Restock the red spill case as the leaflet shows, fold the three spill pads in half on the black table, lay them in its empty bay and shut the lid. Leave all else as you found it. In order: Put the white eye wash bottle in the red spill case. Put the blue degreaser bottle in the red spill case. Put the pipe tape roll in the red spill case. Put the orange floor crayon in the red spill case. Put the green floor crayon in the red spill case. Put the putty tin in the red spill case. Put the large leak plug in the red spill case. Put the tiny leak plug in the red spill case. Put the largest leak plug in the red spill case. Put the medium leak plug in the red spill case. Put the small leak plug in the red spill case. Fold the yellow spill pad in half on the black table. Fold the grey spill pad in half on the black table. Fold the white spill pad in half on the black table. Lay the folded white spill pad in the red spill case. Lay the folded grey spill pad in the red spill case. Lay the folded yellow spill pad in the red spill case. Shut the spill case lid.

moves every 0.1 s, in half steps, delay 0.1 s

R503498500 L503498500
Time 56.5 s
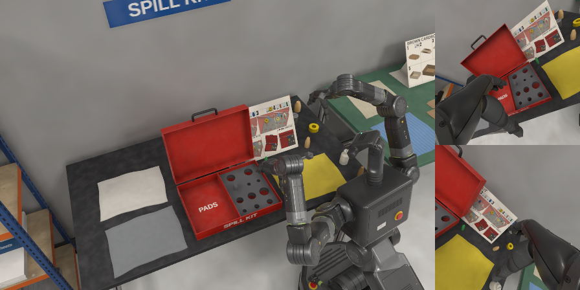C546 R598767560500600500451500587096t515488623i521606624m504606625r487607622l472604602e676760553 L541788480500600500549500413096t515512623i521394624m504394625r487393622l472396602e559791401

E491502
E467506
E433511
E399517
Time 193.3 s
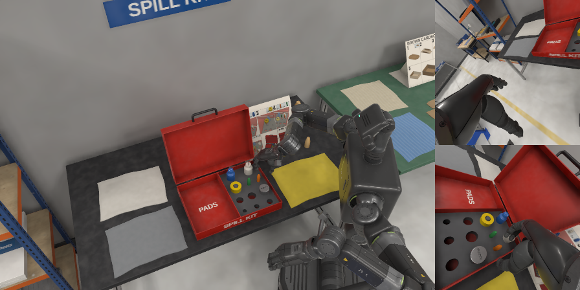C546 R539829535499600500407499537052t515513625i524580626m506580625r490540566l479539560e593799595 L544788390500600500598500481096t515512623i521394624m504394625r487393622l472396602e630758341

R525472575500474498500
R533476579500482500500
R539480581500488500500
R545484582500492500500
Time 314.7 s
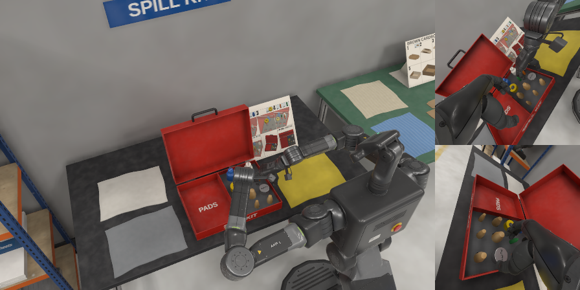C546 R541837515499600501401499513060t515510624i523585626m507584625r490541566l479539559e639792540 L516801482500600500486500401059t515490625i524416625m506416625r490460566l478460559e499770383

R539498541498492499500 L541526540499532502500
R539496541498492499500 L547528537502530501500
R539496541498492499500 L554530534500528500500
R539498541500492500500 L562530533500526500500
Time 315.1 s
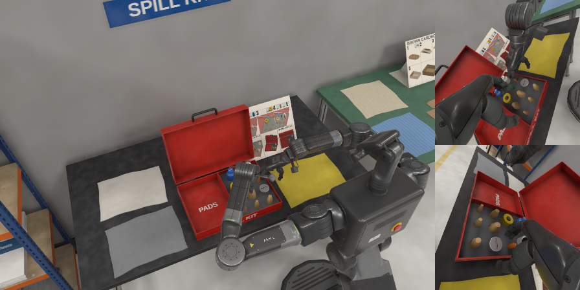C546 R547837522499600500400499509060t515510624i523585626m507584625r490541566l479539559e648792544 L523806488500600500469500405059t515490625i524416625m506416625r490460566l478460559e494776394

R539498541500492500500 L568530532500526500500
R538498540500492500500 L569532530500526500500
R538496540499492497500 L567532529500526500500
R538498540498492499500e538490509 L567532529500526500500
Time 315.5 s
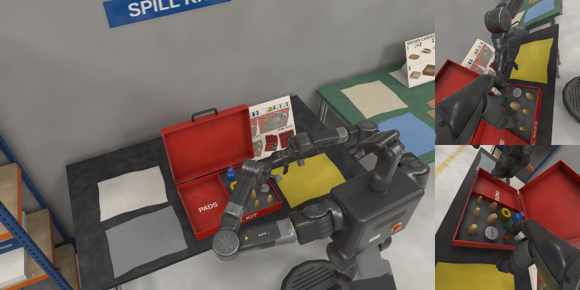C546 R555837532500600500400500503060t515510624i523585626m507584625r490541566l479539559e656792546 L537813495500600499451499413059t515490625i524416625m506416625r490460566l478460559e491784407

R539498541498492499500 L567532529502526501500
R539498541500492500500 L567532529502526501500
R539500539500490500500 L569532530501528498500e506534569
R539502539500490500500 L569532530501528498500
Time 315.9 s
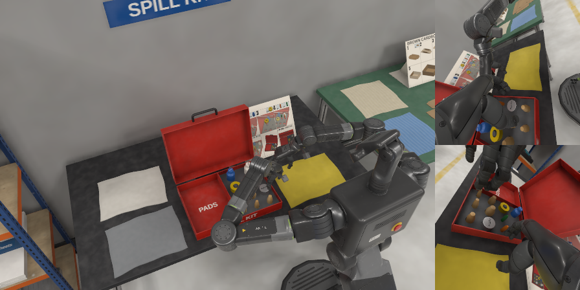C546 R561837539500600500400500498060t515510624i523585626m507584625r490541566l479539559e663791547 L548819501500600500438499422059t515490625i524416625m506416625r490460566l478460559e492791420

R538506540498490499500 L567532529500526500500
R538508540500490500500 L567532529500526500500
R536512539500488500500 L568532527500524500500
R539512539500488500500 L570532526500522500500
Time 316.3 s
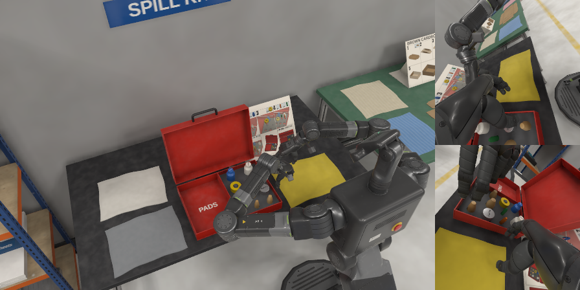C546 R568839547500600500400500491060t515510624i523585626m507584625r490541566l479539559e669792548 L560826507500600499425500433059t515490625i524416625m506416625r490460566l478460559e495798434

R539512539500488500500 L571534524502518501500
R538512540500488500500 L570532521502516501500
R536512539500488500500 L570534521501516498500
R536512539500488500500 L570534521500516500500
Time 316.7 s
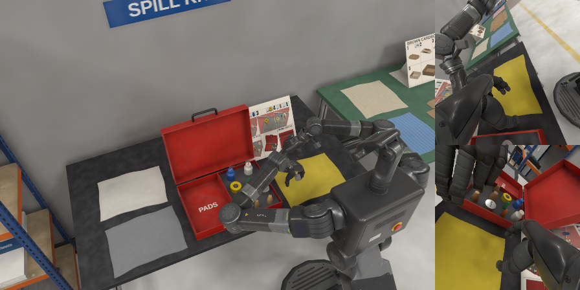C546 R575842555500600500402500482060t515510624i523585626m507584625r490541566l479539559e674794547 L575833512500600499417500444059t515490625i524416625m506416625r490460566l478460559e500804446

R536512539500488500500 L570534521500516500500
R536512539500488500500 L570532519502514501500
R536514536500488500500 L570534519501514498500
R533518533500490500500 L569536520501516498500
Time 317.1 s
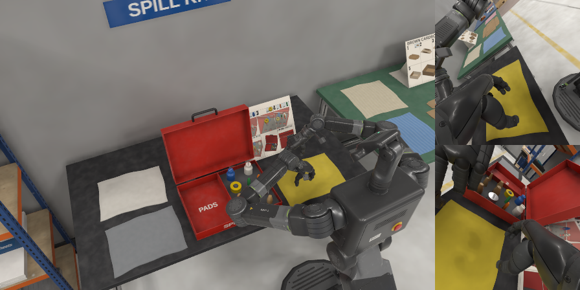C546 R582845563500600499404500474060t515510624i523585626m507584625r490541566l479539559e677796547 L588840516500600499412500452059t515490625i524416625m506416625r490460566l478460559e508810457

R530522530500492500500e508504498 L564538520501516498500
R528530526501494498500 L561542517502514501500
R524538521501494498500 L556546517500512500500
R522542517 L552552516500512500500
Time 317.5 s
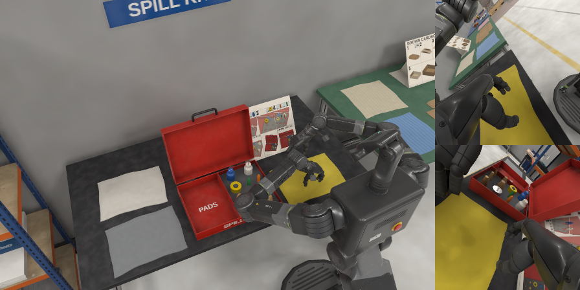C546 R586850568501600500405500470060t515510624i523585626m507584625r490541566l479539559e678797546 L598848520500600499408499460059t515490625i524416625m506416625r490460566l478460559e516815465

R519540515500496500500 L543550512501512498500
R515534513 L535546509503510499500
R510526507 L524534507502506501500
R507516505500498500500 L517526504500504500500
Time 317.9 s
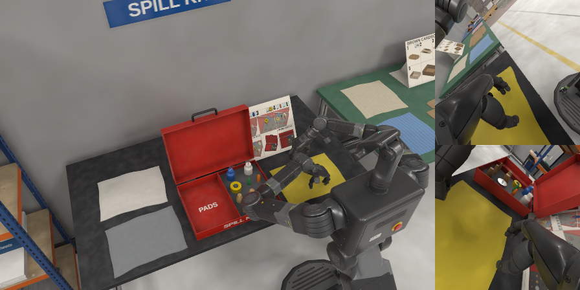C546 R590857571500600499405500468060t515510624i523585626m507584625r490541566l479539559e678801545 L605857523500600500406500466059t515490625i524416625m506416625r490460566l478460559e523819468

R504508501 L509514501
hold
hold
hold
hold
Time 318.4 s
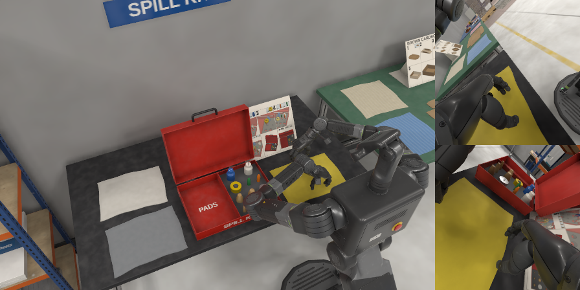C546 R590859571501600499405500467060t515510624i523585626m507584625r490541566l479539559e678802545 L607859523500600499406500467059t515490625i524416625m506416625r490460566l478460559e524820469

hold
R498496496 L498496496
R496496495
hold
L499496497
Le497492505
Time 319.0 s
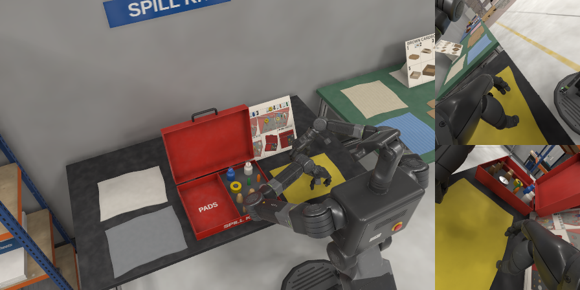C546 R590858571501600499405500468060t515510624i523585626m507584625r490541566l479539559e678802545 L606859523500600499406500467059t515490625i524416625m506416625r490460566l478460559e524820469

hold
R499500497 L501500498
R501504498 L501504498
R501510498502500501500 L499510497
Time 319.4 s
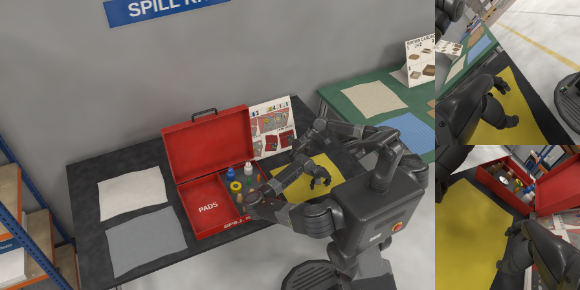C546 R590859571501600499405500467060t515510624i523585626m507584625r490541566l479539559e678802545 L606859523500600500406500467059t515490625i524416625m506416625r490460566l478460559e523819469

R499514497 L499514497
R499518497 L499518497
R499520497 L499520497502502501500
R499522497 L499522497
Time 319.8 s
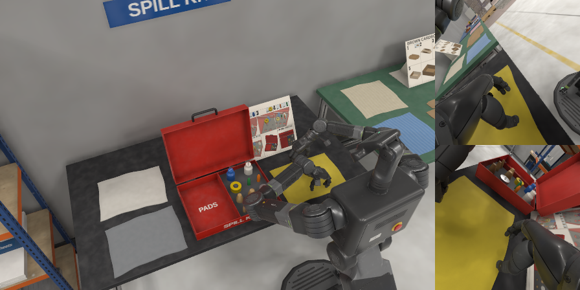C546 R590862571500600500405500468060t515510624i523585626m507584625r490541566l479539559e678804544 L606862523500600500406500467059t515490625i524416625m506416625r490460566l478460559e524821468

R498520499 L499522497
R498518499 L499520497
R500514500502500501500 L499514497
R501510498 L501510498
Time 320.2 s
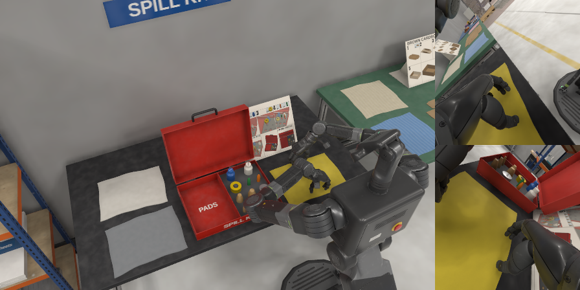C546 R590866571500600500405500467060t515510624i523585626m507584625r490541566l479539559e677806544 L606866523499600500405499468059t515490625i524416625m506416625r490460566l478460559e524822467

hold
hold
L499498497
R499498497
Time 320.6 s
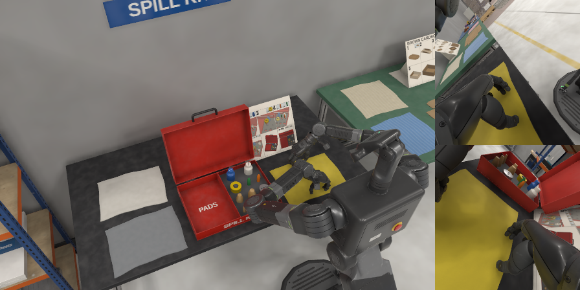C546 R590867571500600500405500467060t515510624i523585626m507584625r490541566l479539559e677806543 L606867523499600500405499468059t515490625i524416625m506416625r490460566l478460559e524822467

hold
R499500497 L498500499
R499504497 L498502499
R499506497 L499506497
R499506497 L499506497
R501508498 L499506497
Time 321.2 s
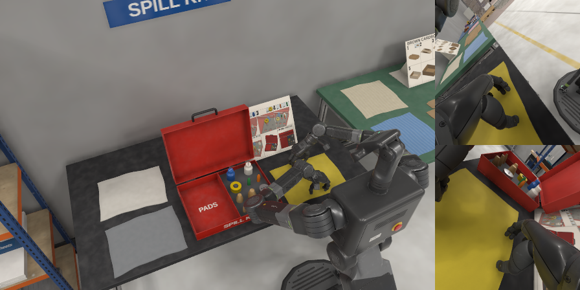C546 R590868571499600500405499467060t515509624i523584626m507584625r490541566l479539559e677807543 L606868523500600500405500468059t515491625i524416625m506416625r490460566l478460559e524823467

L499506497
Rm499501501 L499506497500500500500
Ri501500500 Lm500499500
R501506498t501500500
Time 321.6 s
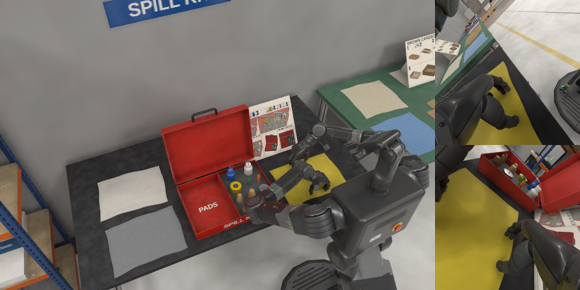C546 R590868571499600500405499467060t515509624i524584626m506583625r490541566l479539559e677807543 L606868523500600501405500468059t515491624i524416625m506416625r490460566l478460559e524823466

hold
Rt501501500m499502501
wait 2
Rt501505500i500496499m500496500 Lt500496500i500505500m500504500
Ri500495500m500495500 Lt500495500m500505500
hold
Rt500506500i500495500m500495500 Li500505500m500505500
Ri500495500m499500500 Lt500495500m500505500
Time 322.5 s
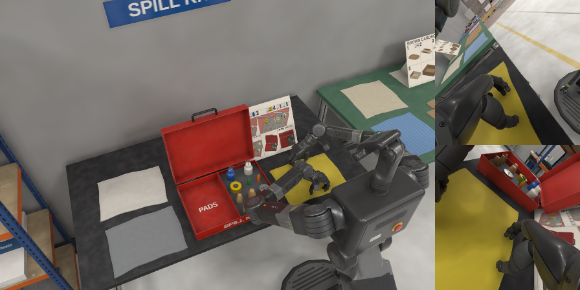C546 R589868571499600500405499467057t515510624i524580625m506582625r490541566l479539559e677807543 L607868523500600501405500468056t515490624i524417625m506420625r490460566l478460559e525823467

Ri500495500 Lm500505500
Rt500501500i500495500 Li500505500m500505500
Ri500495500 Lt500495500m500505500
R500504500i500495500 Li500501500m500505500
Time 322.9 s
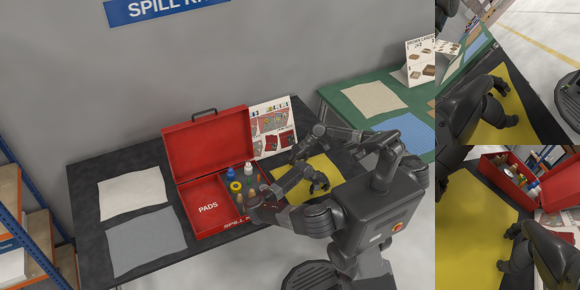C546 R590868571499600500405499467054t514510624i524575625m506583625r490541566l479539559e677807543 L607868523500600501405500468053t515489625i524418625m506424625r490460566l478460559e525823467

Ri499495500 Lt500500499m500505500
Ri499494500 Lm500506500
R503506499m500501500
Ri500493499 Lt501489500i500505500m500506498r500500499
Ri500497499m501500500 Lt502475497i499512499m500512496r500500497l501500498
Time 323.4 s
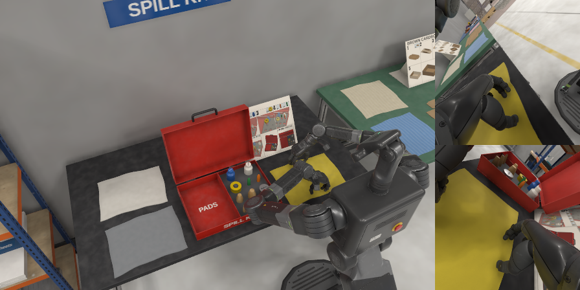C546 R589868571499600500405499467052t515510624i524571626m506583625r490541566l479539559e677807543 L607868523500600501405501468046t515485624i523419625m506428625r490460566l478460559e525823467

Rt501513499i499492498m500495500r500500499 Lt503463491i499518497m499518493
Rt502527496i498487497m500488498r500500497l500501498 Lt503466490i499520497m499516495r500500497l501500497
R501506498t503539491i498482495m499482496l501500497 Lt502477491i499519496m499513496r500500497
Rt503535490i498484495m499482496r500500497l501501497 L497504498t501489496i499514497m500509498r500500497l500500498
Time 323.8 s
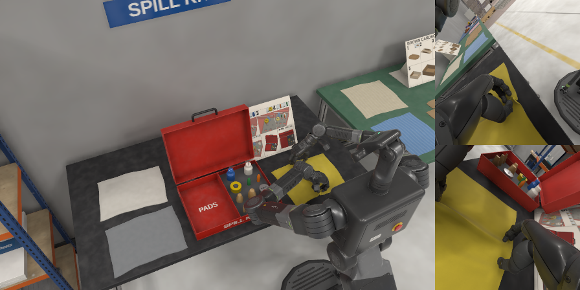C546 R590869571499600500405500468022t516530622i523559623m506573623r490541563l479539558e677807543 L607869523500600501405500468000t518454617i523434623m505444621r490460562l479460556e525823466

Rt502524492i498486496m500485497r500500497l501501497 L497504498t500490496i499513497m500510497r500500497l500500498
R501502498i498488497m500488498 Lt501489496i499512497m500511497r500500497l500500498
Rt502515495i498485496m500492499r500500497l500500498 Lt501487495i499513497m500511496l500499498
R500506500t502517493i498484495m500493499r500500497l500500498 Lt501485494i499514497m499512496r500499497l500499498
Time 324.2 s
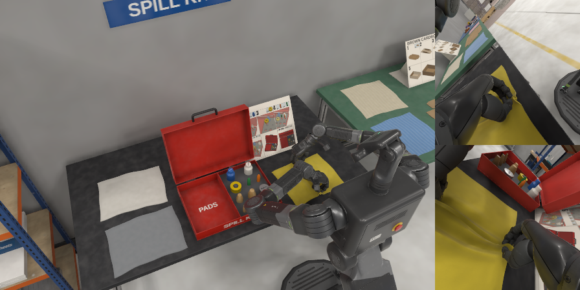C546 R590868571499600500405499467002t517540620i522555624m506559621r490540560l479540554e677807543 L607868523500600501405500468000t518454619i523438624m507447622r490460559l479460553e525823467

Rt502520492i498482494m500493498l500500498 Lt501484493i498514496m499513495l500499498
Rt502521491i498481494m500492498r500501497l500501498 Lt501482492i498515495m498514494l500499498
R500506500t502523490i497481493m499492497l500501498 Lt501482491i498515494r499499499
Rt503525488i497480492m499492497 L495508497t501481491i498516495m499512494l500499499
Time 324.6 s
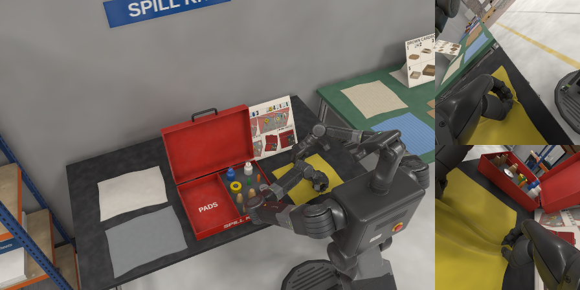C546 R590868570499600500405499467001t515538622i520553625m506555621r490541557l479541552e677807543 L607868523500600501405501468000t519454619i523439624m507453621r490459557l478459551e525823467

Rt504527488i498479492m500492497r499501499l500501499 Lt500480490i497517494m498510495r499499499
R501506498m500492497 L497506498r500498499
R501506498t503527487m500492497r499502499 Li498514495m499505498
Rt503529486i493480490m499491496 L498502499
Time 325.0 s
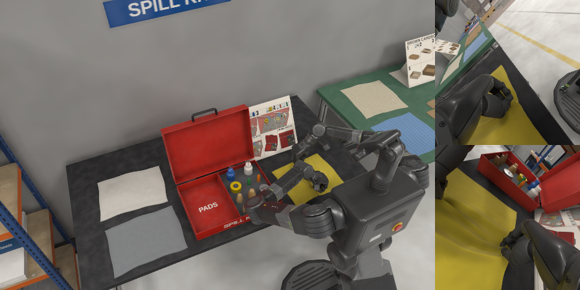C546 R590868571499600500405499467000t516538622i524550626m506553621r490542556l478542551e677807543 L607868523500600500405500468000t517447617i522443624m505461618r490457556l478458551e525823467

R500504500 L498504499t502486493
Li497515494m500504498
Rt503530485 Lt501484492i497515494
R501506498m501492496
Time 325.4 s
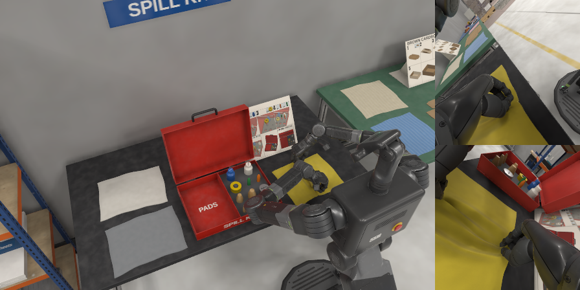C546 R589868571499600500405499468000t516538623i525549625m504552621r490543556l478542551e677807543 L607868523500600500405500468000t516447618i523443625m505462618r490457556l478458551e525823467

hold
Rt503531485 Li498516493m499504498
Ri492481491
Rm499491496
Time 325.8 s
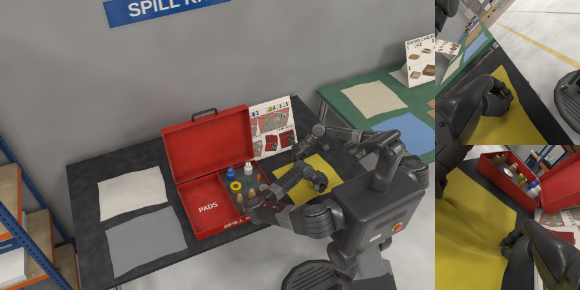C546 R589868571499600500405499468000t517539623i525549625m507552622r490543556l478542551e677807543 L606868523500600501405500468000t517447618i524444624m505462619r490457556l478458551e525823467

Lt502484491i496516494m499505498
hold
R502504497 Lm499505497
Rt503532484 L499506494t502482490i496516493m499506496
Li496517493
R501506498
Rm499490495
L499504494
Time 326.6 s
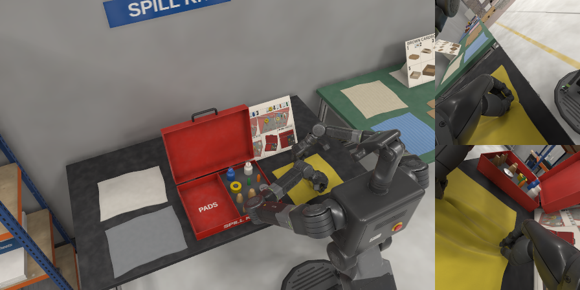C546 R589868571499600500405499468000t517539623i526549625m507552622r490543556l478542551e677807543 L607868523500600501405500468000t517447619i524445625m505462619r490457556l478458551e525823467

hold
hold
Ri492482491 L499506494
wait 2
R501500496 L499500494
R499494497 L496494495
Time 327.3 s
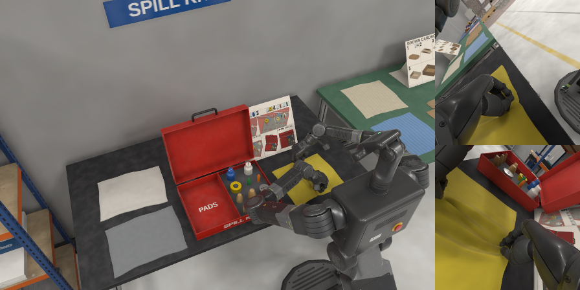C546 R590868571499600500405499468000t518539623i525550626m508552622r490543556l478542551e677807543 L607868523500600501405500468000t517447619i524445625m505463619r490457556l478458551e525823467

R498484496 L496486495
R496474495i492480490 L496476495
R496464495 L498464496
R498466496 L498466496
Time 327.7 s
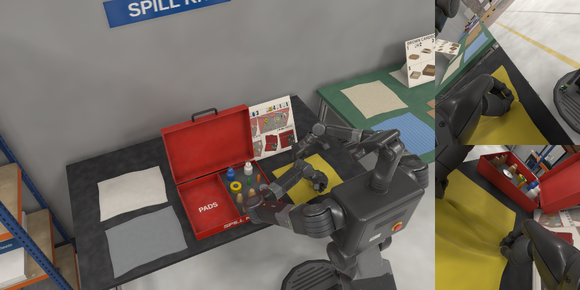C546 R589865571500600500405500467000t518539623i526550626m508552622r490543556l478542551e677805544 L606865522500600500405500468000t517447619i524444625m505462619r490457556l478458551e523822467

L499478497
hold
hold
Lm499504497
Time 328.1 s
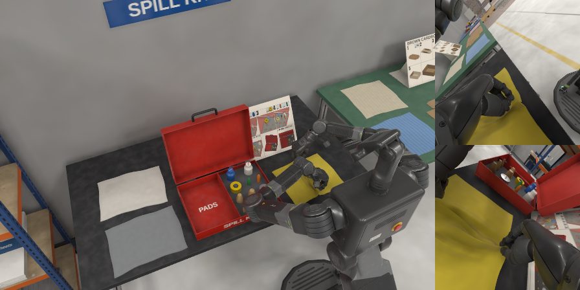C546 R589862571500600500405500467000t518539623i526550626m508552622r490543556l478542551e678804544 L606862522500600500405500468000t517447619i524444625m505462619r490457556l478458551e523821468

Rt502530485i492481491m497491495 Lt502484490i496515493m499500497
Rt500517493i496493497m498499499r500498502l501499502 Lt500499497i498505497m500489501r500502502l501501502
R498500496500498500500t498495500i499510500m499511502r500499503l501499503 L501502498500498500500t498522503i501490500m502474505r500502504l501501503
R495502497t498483501i499520500m499520503r500499506l501498507 L503504499500496500500t496535504i502482501m501465506r500502509l501502507
R493504495500496500500t498480502i500521499m499521503r500499505l501498506 L504504501t496534505m501470506r500501508l501502506
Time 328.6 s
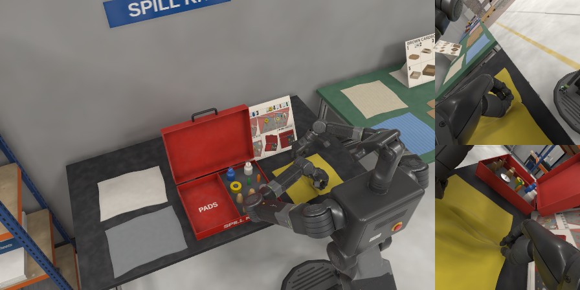C546 R589862570500600500406500467003t517539623i525555626m507557623r490542558l479541553e677805544 L606862522500600500406500467000t517454619i524440625m506449621r490459559l479459553e523821467

R495504497500496500500i499516499m499513501 L504504501500496500500i500488501m499483502
R495506497500496500500t500494500i499506499m500504500r500500502l500499502 L504504501500496500500t500507501m499495501l500500502
R495504497501496498500t500499500i499500500m500499500r500500502l500500502 L504506501500496500500i499499500r500500501l500500501
R493504495501496498500r500500502 L504504501501496498500l500500501
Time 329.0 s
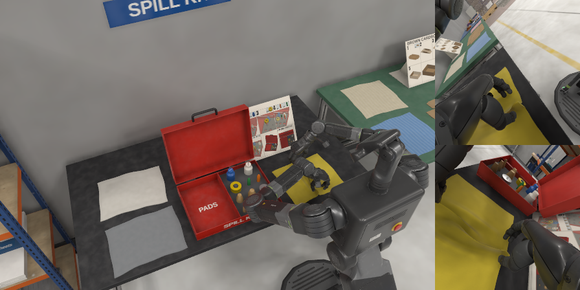C546 R588864570499600500406500465038t515521624i524573625m506574625r490541563l479539558e675805544 L607864523500600500406500465042t514482623i525425626m505425625r490459565l479461559e524822468

R495502497r500500502 L504504501t501499501i499501499m501500500
R497502498500498500500 L503502499500498500500m501501500
Rr500499501 Lt501499501
R499498497
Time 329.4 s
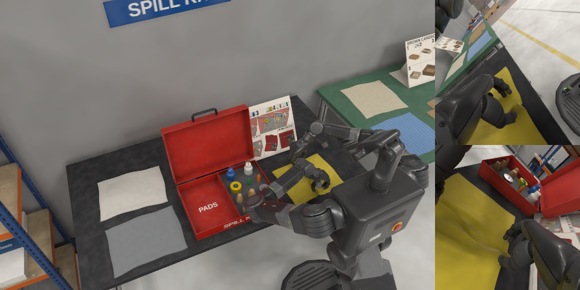C546 R587865570500600500407500463037t515521625i524572625m506572625r490541565l479539560e674806544 L608865523500600500407500463040t515481624i524426625m506426625r490460566l479461559e525822468

hold
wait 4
R499500497
R501502496 L499502497
R501504496 L499504497
